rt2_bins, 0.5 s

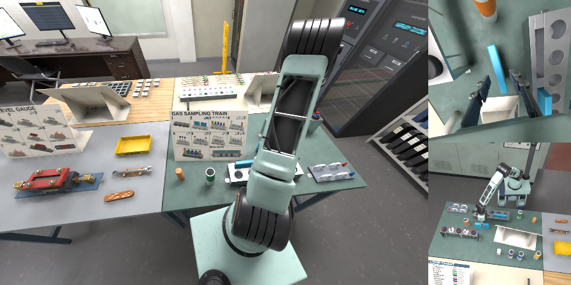R 408 -341 118, 0 0 -100, -100 10 0, 52. Base. Head -16 52. Camera -8 114 754, 59 -17 -79, -28 -96 0

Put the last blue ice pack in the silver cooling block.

0 128 127 104 128 128 126 158 128 128 128 128 128
